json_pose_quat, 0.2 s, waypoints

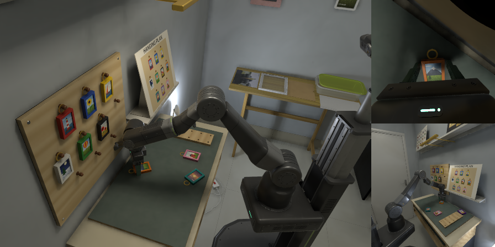R 677 -165 31, 1 1 -100, 27 -96 0, 69. Base. Camera 574 741 953, -10 -80 -59, -100 8 6
{"arm": {"position": [0.677, -0.165, 0.031], "rotation": [0.003, -0.991, -0.136, -0.003], "gripper": 0.069}, "base": [0.000, 0.000, 0.000]}

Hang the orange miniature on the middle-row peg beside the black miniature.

{"arm": {"position": [0.677, -0.165, 0.028], "rotation": [0.002, -0.991, -0.136, -0.004], "gripper": 0.068}}
